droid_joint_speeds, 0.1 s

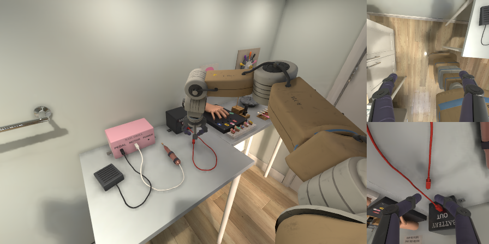R joints 112 50 -115 87 -76 -15 82, 503 -492 62, 32 -34 -88, 72 69 0, 26, tips 0 -22 146, 0 21 147. L joints 165 12 -141 86 -80 69 -133, 359 253 333, 0 0 -100, 0 -100 0, 126, tips 0 75 146, 0 -74 147. Torso joints 399. Base. Head -42 32. Camera 99 -61 490, 63 -57 -53, -67 -74 0

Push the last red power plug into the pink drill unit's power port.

[-0.19, -0.02, -0.03, -0.15, 0.20, -0.06, -0.10, 0.79, 0.000, 0.000, 0.000, 0.000, 0.000, 0.000, 0.00, 0.00, 0.00, 0.00, 0.00, 0.00, 0.00, 0.00, 0.000, 0.000, 0.000, 0.000, 0.000, 0.000, 0.000, 0.000, 0.000, 0.00, 0.00, 0.00]
